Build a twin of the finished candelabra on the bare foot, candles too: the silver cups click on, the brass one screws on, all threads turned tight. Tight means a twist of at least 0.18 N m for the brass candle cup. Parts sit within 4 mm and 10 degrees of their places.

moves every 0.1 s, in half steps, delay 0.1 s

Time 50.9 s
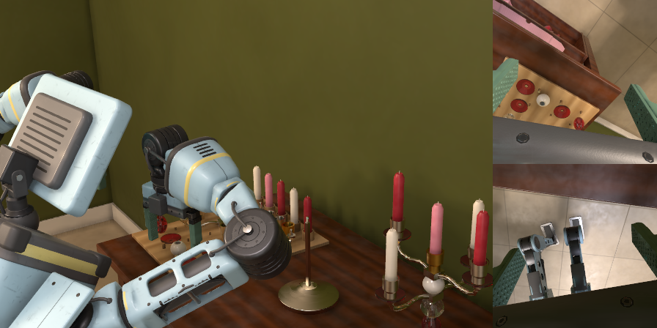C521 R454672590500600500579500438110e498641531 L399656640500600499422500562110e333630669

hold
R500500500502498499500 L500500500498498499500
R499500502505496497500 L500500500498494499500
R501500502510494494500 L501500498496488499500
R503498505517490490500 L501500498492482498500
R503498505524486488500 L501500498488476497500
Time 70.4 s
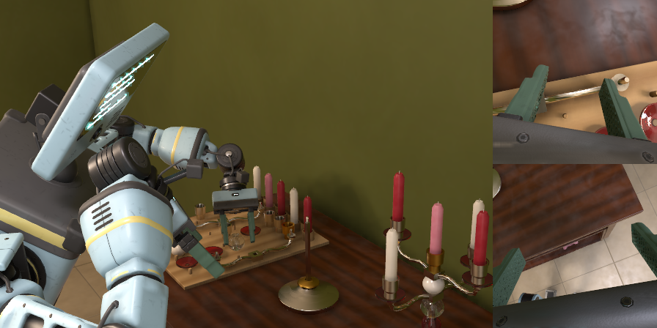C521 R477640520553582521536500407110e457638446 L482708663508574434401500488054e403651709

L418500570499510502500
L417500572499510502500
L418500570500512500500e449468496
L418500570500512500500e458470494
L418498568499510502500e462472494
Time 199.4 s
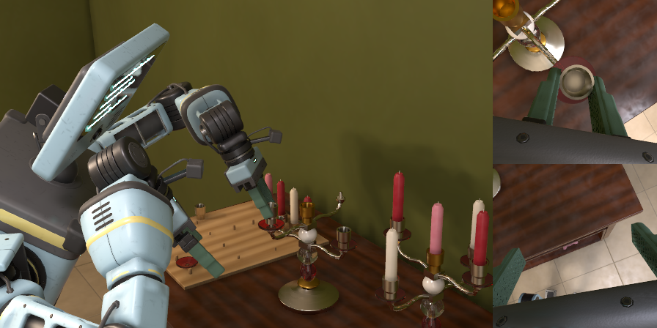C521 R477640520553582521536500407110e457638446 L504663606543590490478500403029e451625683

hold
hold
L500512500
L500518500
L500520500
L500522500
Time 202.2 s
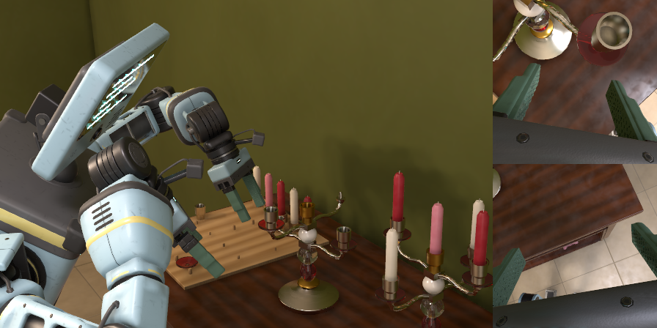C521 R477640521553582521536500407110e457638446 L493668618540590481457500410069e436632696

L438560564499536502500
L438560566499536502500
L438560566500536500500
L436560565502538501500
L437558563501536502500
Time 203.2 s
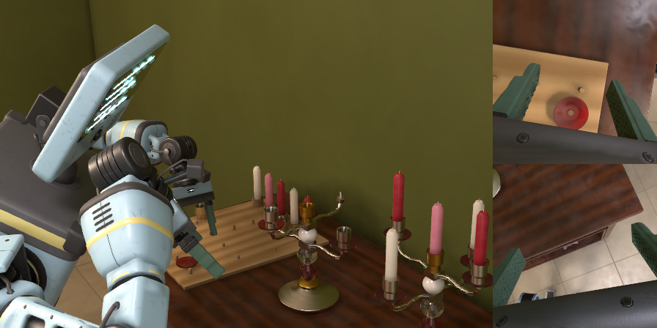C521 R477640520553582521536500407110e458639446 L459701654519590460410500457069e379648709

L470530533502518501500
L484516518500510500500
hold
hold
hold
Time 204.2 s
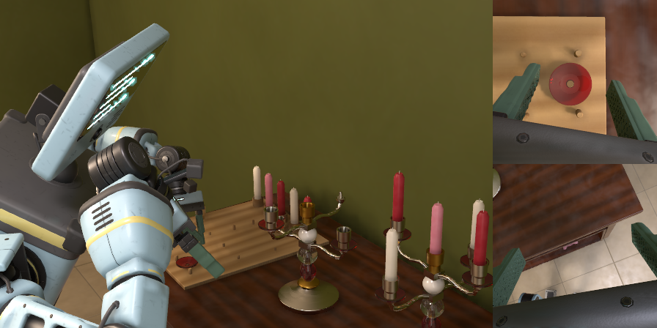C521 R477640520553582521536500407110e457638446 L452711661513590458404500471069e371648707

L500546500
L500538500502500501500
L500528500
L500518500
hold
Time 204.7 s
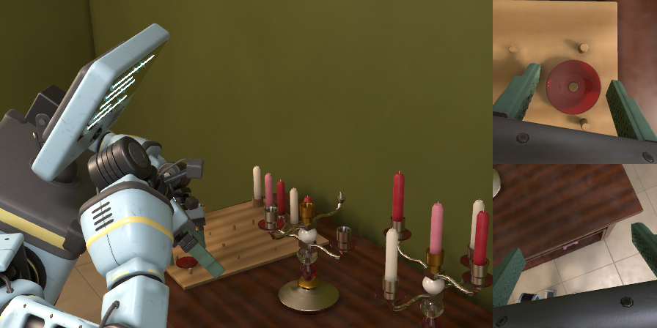C521 R477640520553582521536500407110e457638446 L452721661513590458404500471069e375647708

hold
L500500500500500500478
hold
hold
hold
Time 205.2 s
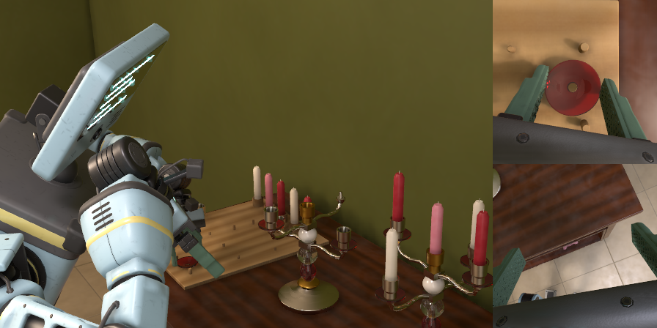C521 R477640520553582521536500407110e457638446 L452722661513590458404500471053e375647708

hold
L500500500500500500492
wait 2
L500488500
L504472499
L518448497e504506501
L531428494e516508502
L543414494e533504507
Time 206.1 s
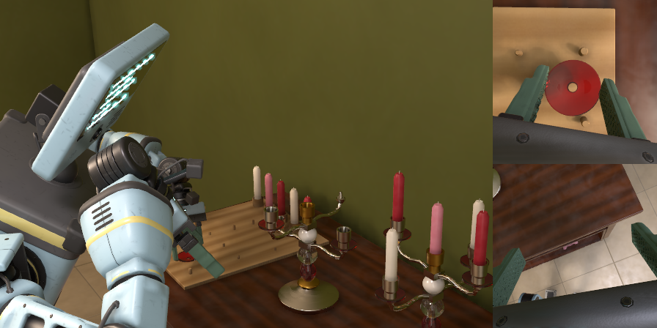C521 R477640520553582521536500407110e457638446 L453715661513590458404500471053e375648708

L552410492
L561414490
L568420488
L579428487
L585436485
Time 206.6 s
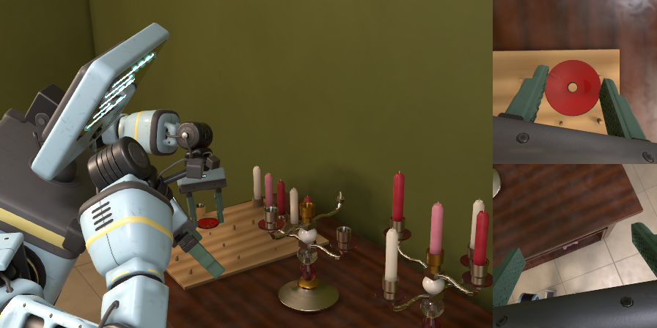C521 R477640520553582521536500407110e457638446 L470690658513590458404500471053e394646710

L592448484
L598458484
L600462483
Re500498500 L600464483e594476470
L602464483e591472463
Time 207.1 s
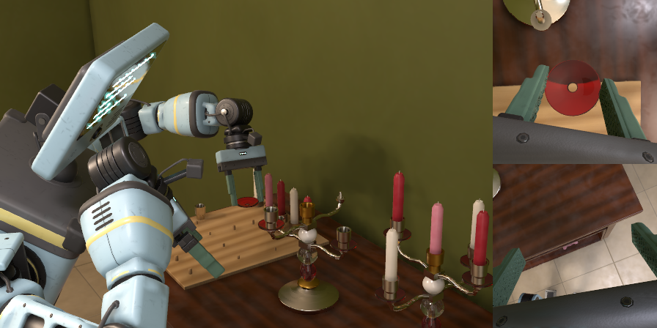C521 R477640520553582521536500407110e457638446 L494678654512590458404499471053e416642706

L600464484e589472457
L600464484
L598464484
L592468484
L582472488
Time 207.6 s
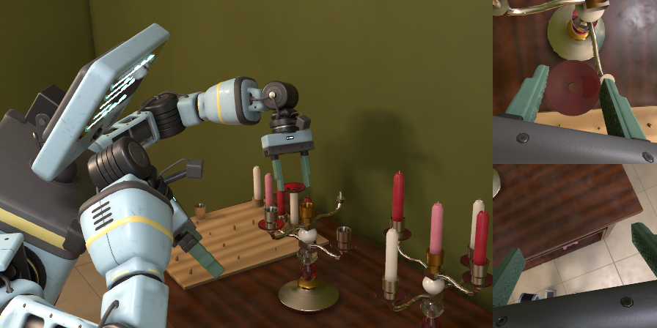C521 R477640520553582521536500407110e457638446 L521667649512590458404499471053e442635693

L560480492
L537488496
L516496500
hold
hold
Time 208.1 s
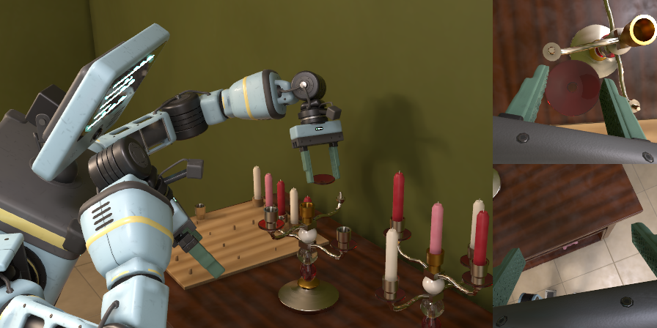C521 R477640520553582521536500407110e457638446 L535662646513590458404500471053e454632681

hold
hold
L510500494
L523500486
L539500473
L546502469
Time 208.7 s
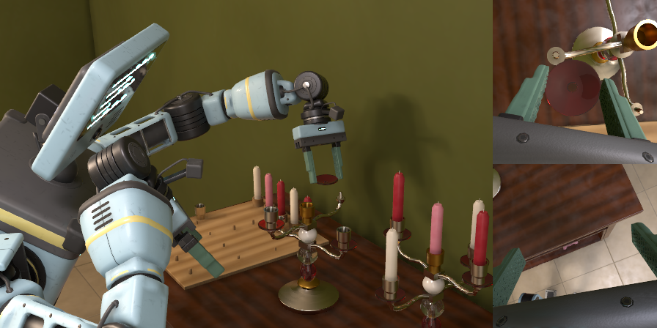C521 R477640521553582521536500407110e457638446 L538662645513590458404500471053e456631679

L534512476
L517520490
L506522500
L500522500
L498520499
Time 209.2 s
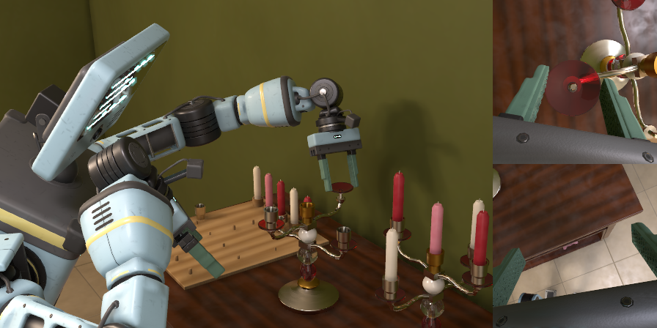C521 R477640520553582521536500407110e457638446 L545666640513590458404500471053e462632670

L500518500
hold
L500502500
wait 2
L500502500500500500516
hold
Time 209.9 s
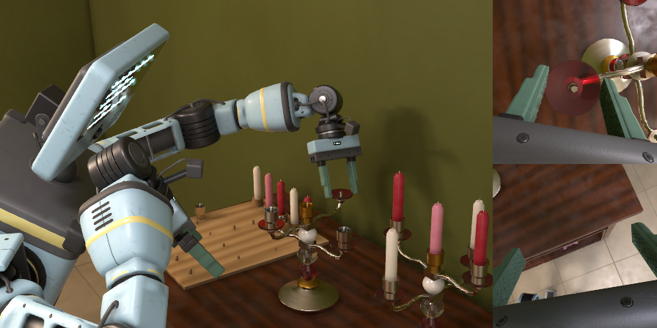C521 R477640520553582521536500407110e457638446 L545669640513590458404500471053e462634672

hold
hold
L498492501
L495482503
L479476509498496499478
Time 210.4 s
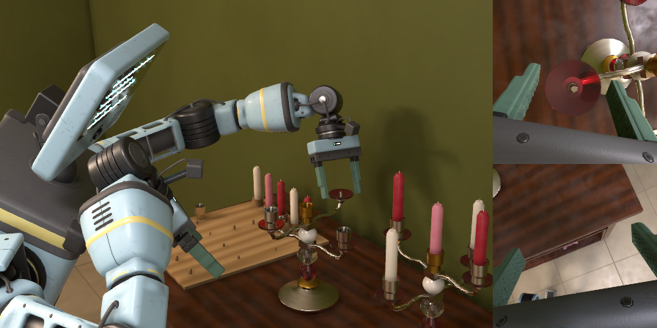C521 R477640520553582521536500407110e457638446 L545669640513590458404500471069e462634672

L453478518499486498500e448492566
L427484529499478498500e418492591
L409488535497476497500
L402488537495474496500
L402486537495474496500
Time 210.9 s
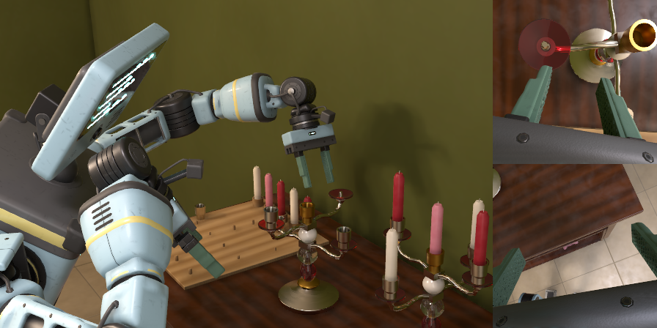C521 R477640521553582521536500407110e457638446 L530664646520589460409502458047e446633689

L404490539497472497500
L406494546497470497500
L413504557494470498500
L424514572494474498500
L441530583497476497500
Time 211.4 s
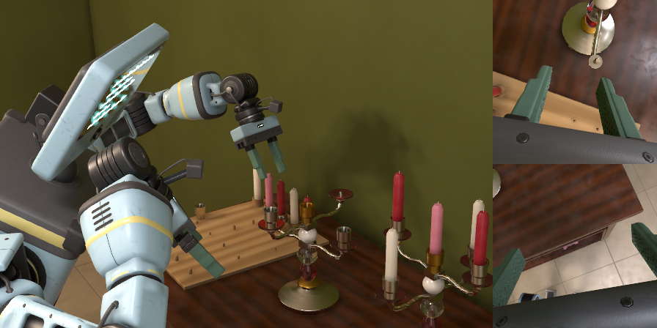C521 R477640520553582521536500407110e457638446 L504662659535586464424503434047e416638706

L461544589499476498500
L484558585496474499500
L509568577497470497500
L528576570497470497500
L536582564497472497500
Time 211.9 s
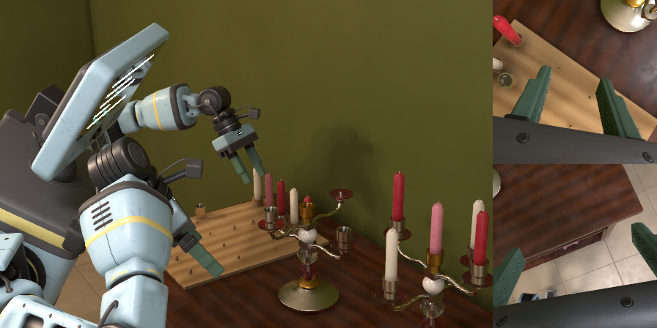C521 R477640520553582521536500407110e457638446 L497675681545584471443502418047e397645710

L540582563497472495500
L541582561499472496500
L540580559499474498500
L536574556497476497500
L531558546499480496500
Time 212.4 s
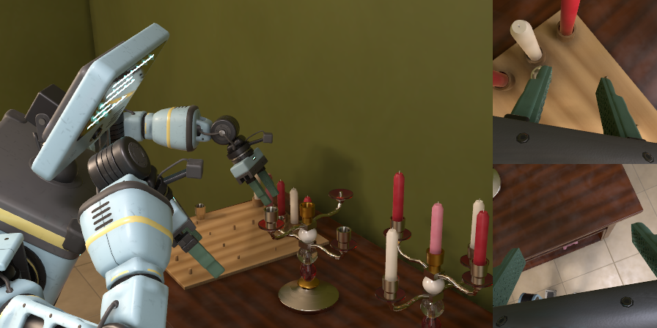C521 R477640520553582521536500407110e457638446 L507698699554582481466500406047e400647710

L521538529499486498500
L512520516501492498500
L505508505
hold
hold
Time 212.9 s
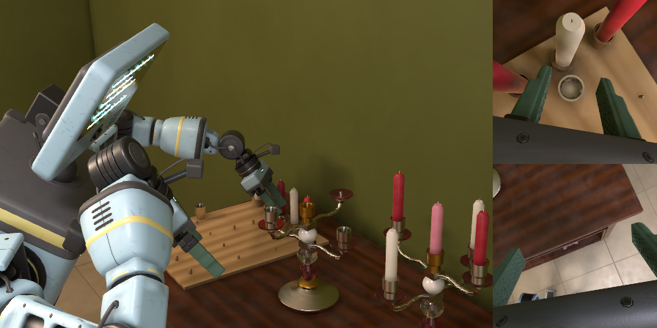C521 R477640520553582521536500407110e457638446 L512707706557581487477500403047e404648709

L500510500
L500524500
L501538498
L501544498
L500536500
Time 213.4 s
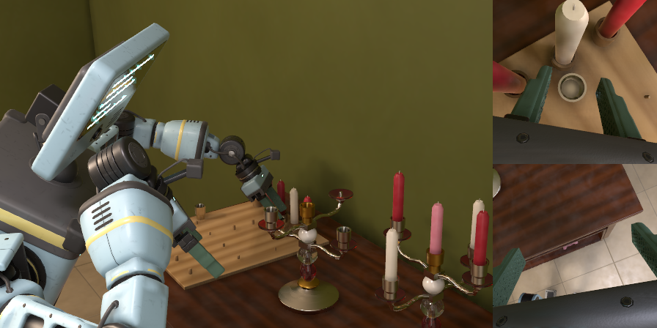C521 R477640520553582521536500407110e457638446 L512712706557581487477500403047e405649709

L499524502
L500512500
hold
hold
L500500500500500500472
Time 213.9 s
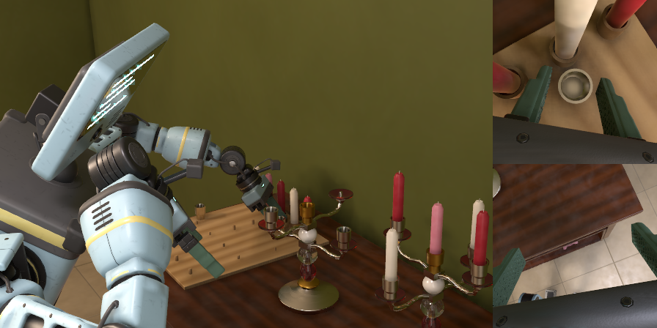C521 R477640520553582521536500407110e457638446 L512718706557581487477500403047e407650709

hold
hold
hold
hold
hold
L500486500
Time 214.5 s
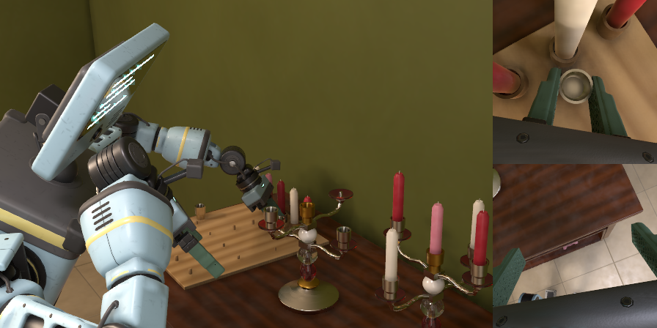C521 R477640520553582521536500407110e457638446 L512718706557581487477500403029e407650709

L499470498
L495444488
L492420477
L488406470
L487400463
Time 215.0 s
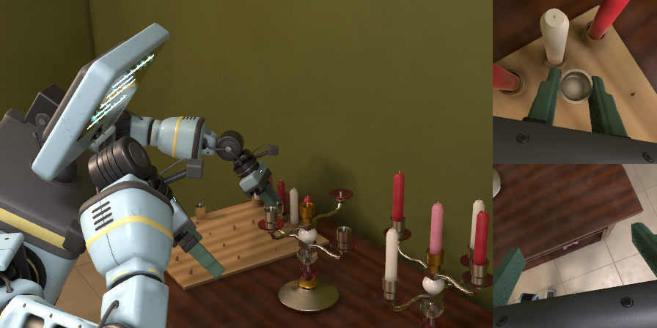C521 R477640520553582521536500407110e457638446 L511704702557581487477500403029e403648709

L486398463
L486398463
L486398463
L489398459
L495400451498500499500
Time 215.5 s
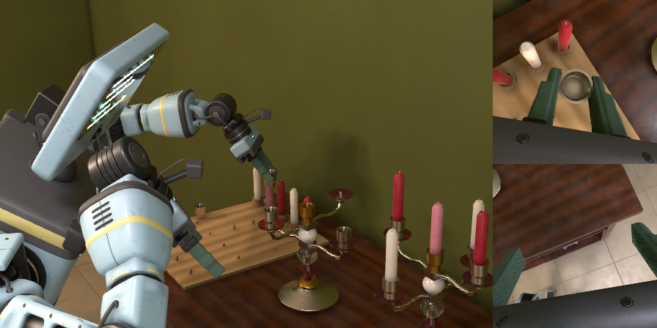C521 R477640520553582521536500407110e457638446 L506676692557581487477501403029e399645710

L504410441
Re502500501 L523430427e554480492
L540448416e571474485
L555470414e583474478
L567488417e587476472
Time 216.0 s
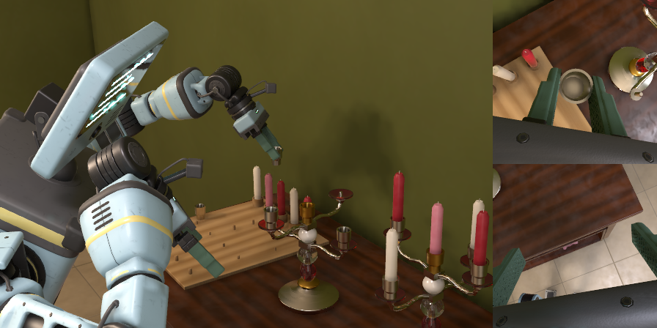C521 R477640520553582521536500407110e457638446 L512656673557581486477500403029e411640708

L577500424e588480467
L584510432
L579516439
L571514445
L551510460
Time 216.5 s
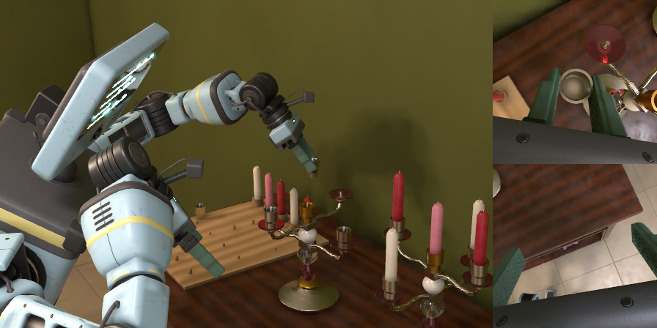C521 R477640520553582521536500407110e458638446 L533658654557581486477500403029e434636698

L530506475
L513502489
hold
hold
hold
L508500494
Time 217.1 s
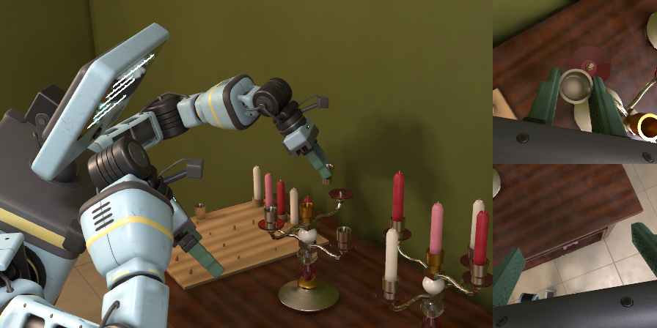C521 R477640520553582521536500407110e458638446 L539659649557581486477500403029e442635693

L517500484
L528500473
L534504466
L526512474
L514518487
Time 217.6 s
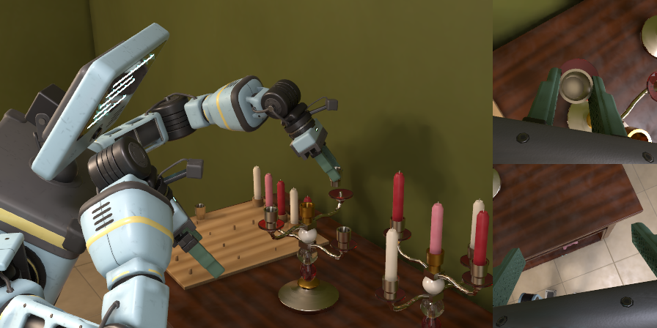C521 R477640520553582521536500407110e458638446 L544659643557581486477499403029e448635688

L505518497
L500516500
hold
L500508500
hold
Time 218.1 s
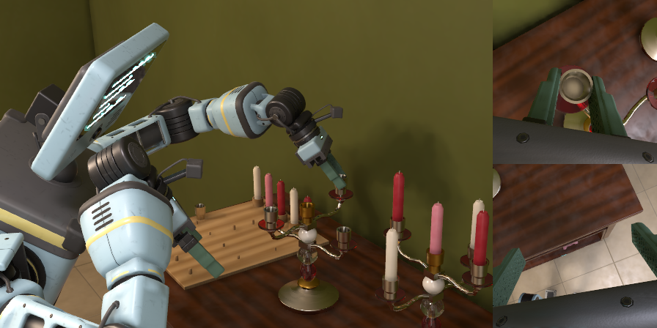C521 R477640520553582521536500407110e458638446 L546663642558580486477499403029e449636688

hold
L500508500503500503500
L500510500505500505500
L500514500
L500520500
L500522500
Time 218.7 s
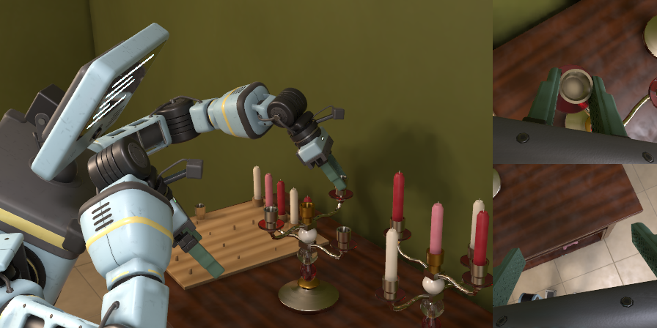C521 R477640520553582521536500407110e458638446 L546663641556582488477501403029e450636687

L500524500
hold
hold
hold
hold
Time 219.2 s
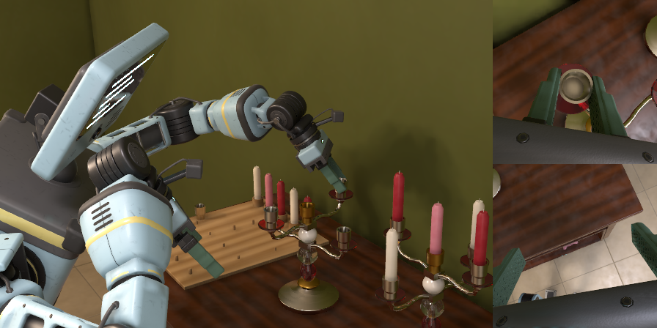C521 R477640520553582521536500407110e458638446 L546665641557581487477501403029e449637687

L500510500
L500506500
L500500500
L500496500501500502500
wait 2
L499496502500500500518
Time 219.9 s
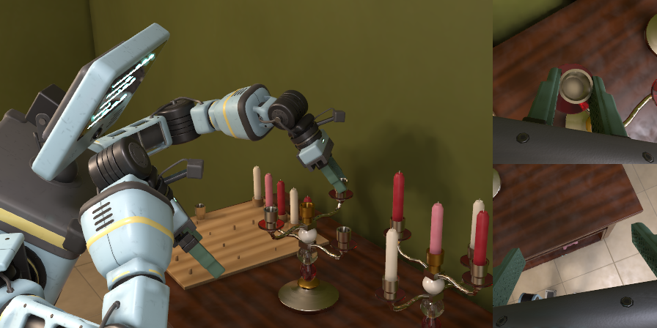C521 R477640520553582521536500407110e458638446 L546665641556582488477501403029e450637687

hold
L498498499
hold
L500494500
L498482501
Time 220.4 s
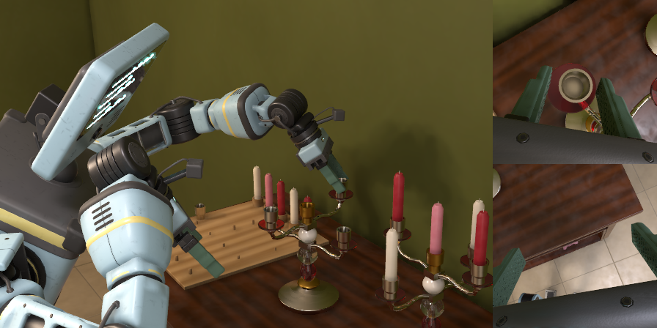C521 R477640520553582521536500407110e458638446 L546664642556582488477501403047e450636687

L483480510500498500522
L456488523499494502500e468488526
L432506535499492502500
L418526541501492504500
L413540544501490504500
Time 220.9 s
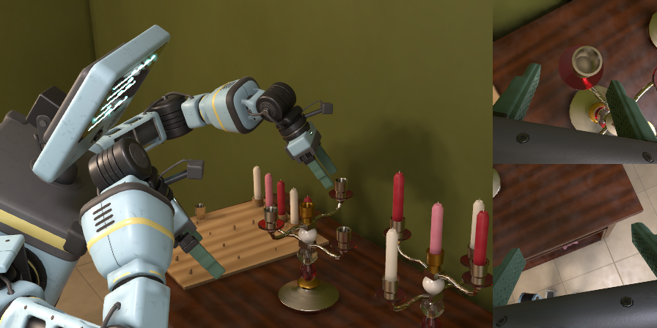C521 R477640520553582521536500407110e458639446 L537662646556583490481501402069e443635692

L410546545499490504500
L410544545498490506500
L410542545498490506500
L410544545501490504500
L410544545501490504500
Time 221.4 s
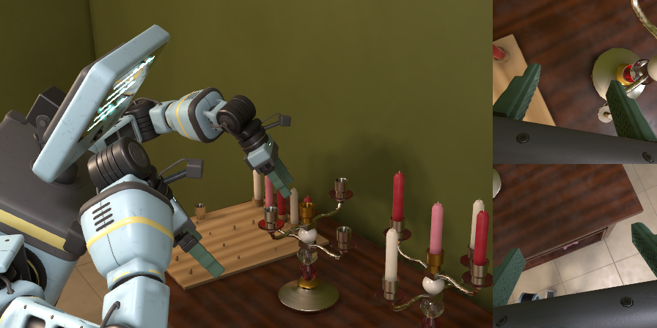C521 R477640520553582521536500407110e458639446 L513673659553584495490500400069e421641705

L410542545498490506500
L410542545498490506500
L410542545501490504500
L411542543501490504500
L411542543498490506500
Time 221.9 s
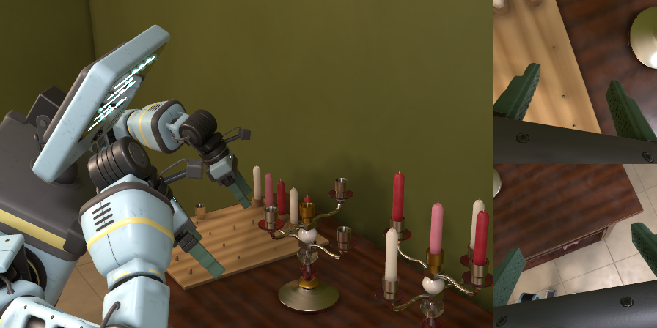C521 R477640520553582521536500407110e458639446 L488684671551586500500500400069e394646710

L410542545498490506500e394512487
L410542545501490504500
L413542544499492504500
L410544545498490506500
L411542543501490504500e403504454
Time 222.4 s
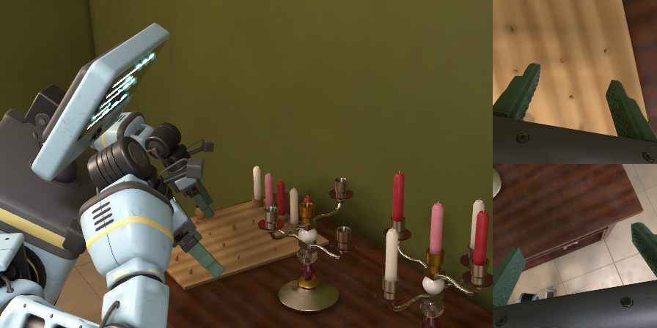C521 R477640520553582521536500407110e458638446 L464696684547588504509500400069e364648705

L413540542501490504500e410506450
L421536538499492504500e425500450
L437530532499494504500e445496460
L459520522499496502500
L478510512
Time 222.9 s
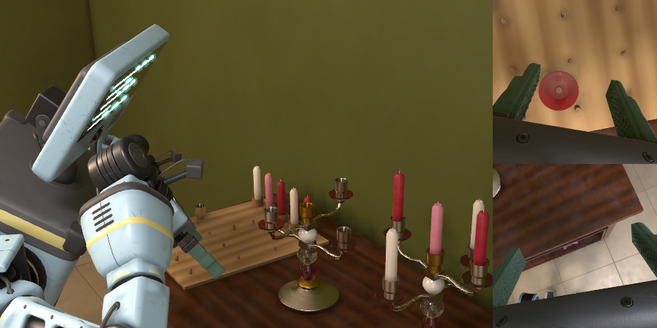C521 R477640520553582521536500407110e458638446 L441707696544590508518500402069e340648691

L491504504499498502500
hold
hold
hold
L500510500
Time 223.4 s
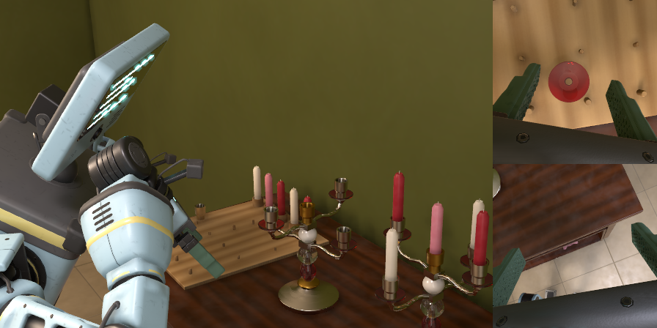C521 R477640520553582521536500407110e458638446 L439707697543590508519500402069e339648690

L502520501
L501534502
L499546502502500501500
L500548500e503514505
L501538498
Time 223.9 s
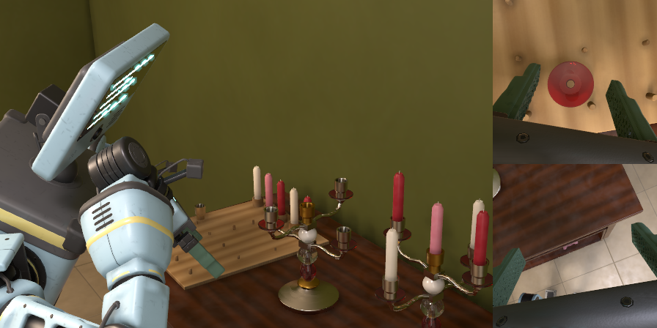C521 R477640520553582521536500407110e458638446 L439715697543590508519500402069e340648691

L500526500
L500518500
hold
L500502500
hold
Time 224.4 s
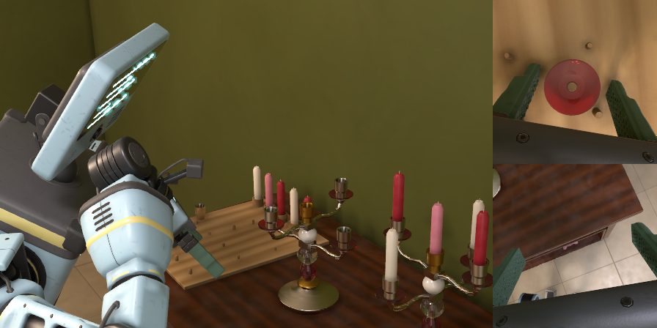C521 R477640520553582521536500407110e458638446 L439722697543590509519500402069e342650692

L500500500500500500478
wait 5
L500500500500500500490
hold
hold
hold
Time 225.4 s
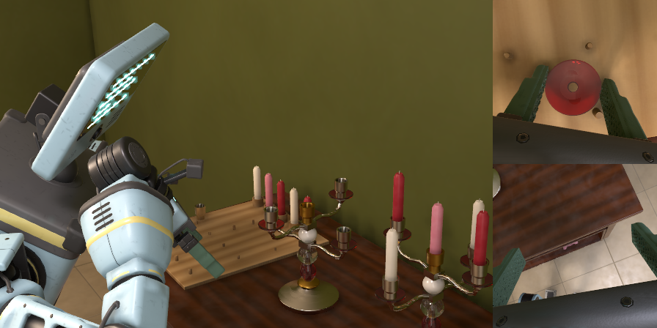C521 R477640520553582521536500407110e458638446 L439722697543590509519500402054e342650692

hold
L502488499
L508472494
L525458478
L548448462e534508528
L564444449
